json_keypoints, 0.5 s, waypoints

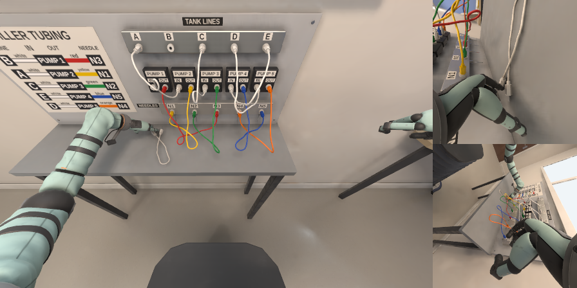R 363 -404 1132, 46 -12 -88, 26 97 1, 26, tips 13 13 91, 13 66 91, 5 37 62. L 626 328 880, 51 15 -85, -21 98 5, 56, tips 12 7 104, 13 -86 105, 5 -37 62. Base. Head 0 43. Camera 139 -1 1367, 64 0 -77, 0 -100 0
{"right": {"points": [308.6, -390.4, 1238.1, 357.5, -426.5, 1132.1, 369.3, -382.4, 1132.4], "thumb": [13.1, 13.1, 90.7], "index": [13.3, 65.7, 91.5], "middle": [5.3, 36.9, 61.9]}, "left": {"points": [564.4, 309.3, 981.5, 617.9, 364.8, 882.0, 633.4, 290.9, 877.9], "thumb": [12.2, 7.1, 104.3], "index": [12.6, -85.7, 104.9], "middle": [5.3, -36.7, 62.3]}, "base": [0.0, 0.0, 0.000], "head": [0.000, 0.749]}

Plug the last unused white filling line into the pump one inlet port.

{"right": {"points": [308.5, -390.5, 1238.0, 357.4, -426.6, 1132.1, 369.2, -382.5, 1132.3], "thumb": [13.6, 12.4, 91.5], "middle": [5.3, 36.9, 61.8]}, "left": {"points": [563.3, 290.3, 977.5, 616.7, 346.1, 878.1, 632.3, 272.0, 873.9], "thumb": [12.3, 6.8, 104.4], "index": [12.7, -84.9, 105.1], "middle": [5.6, -36.7, 62.4]}}
